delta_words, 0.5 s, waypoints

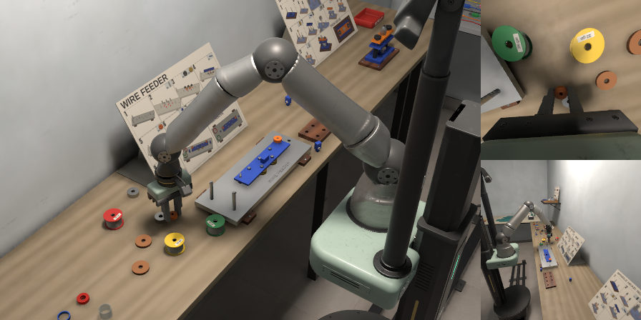R -186 1163 1207, 0 100 0, -76 0 -65, 25. Base. Camera 1201, 0 63 78, 100 0 0

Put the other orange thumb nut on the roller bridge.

R right 50 up 70 away 40 close 25 B500500500
